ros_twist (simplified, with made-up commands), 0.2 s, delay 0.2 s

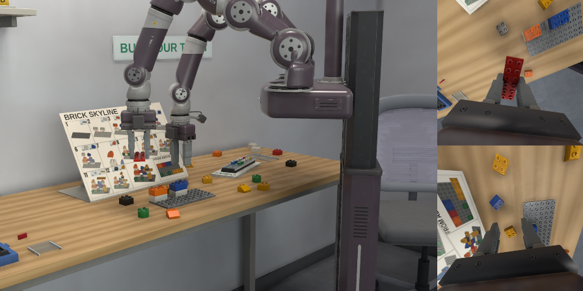R 422 -23 881, -1 0 -100, -85 52 0, 47. L 472 242 956, 1 1 -100, -95 -31 -1, 31. Base. Camera -12 1624 1261, 18 -96 -19, -98 -18 -1

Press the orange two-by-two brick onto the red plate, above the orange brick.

right_twist: {linear: {x: -0.052, y: -0.232, z: -0.019}, angular: {x: 0.01, y: -0.01, z: 0.15}}
right_gripper: {position: 0.047}
left_twist: {linear: {x: -0.042, y: -0.188, z: -0.100}, angular: {x: -0.02, y: 0.00, z: -1.15}}
left_gripper: {position: 0.000}
cmd_vel: {linear: {x: 0.000, y: 0.000}, angular: {z: 0.00}}
